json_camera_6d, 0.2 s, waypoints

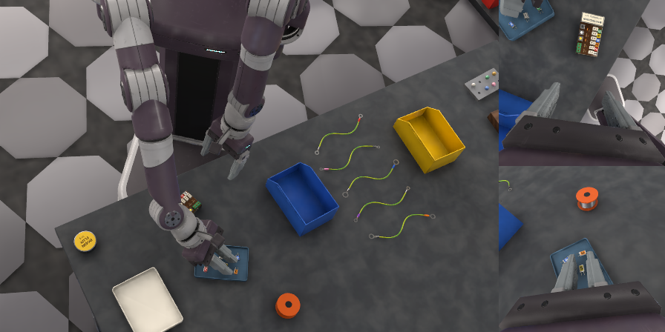R -50 231 1582, 57 59 57, -35 80 -48, 21. L -71 -10 1631, -29 60 74, -73 -64 24, 80. Camera 1526, 12 -46 -88
{"right": {"position": [-0.050, 0.231, 1.582], "rotation": [0.745, -0.074, -0.663, -0.349, 0.804, -0.481], "gripper": 0.021}, "left": {"position": [-0.071, -0.010, 1.631], "rotation": [-0.622, 0.473, -0.623, -0.728, -0.643, 0.238], "gripper": 0.080}}

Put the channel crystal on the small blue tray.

{"right": {"position": [-0.062, 0.213, 1.560], "rotation": [0.751, -0.073, -0.656, -0.341, 0.808, -0.480], "gripper": 0.021}, "left": {"position": [-0.071, -0.010, 1.631], "rotation": [-0.624, 0.469, -0.625, -0.724, -0.647, 0.238], "gripper": 0.080}}
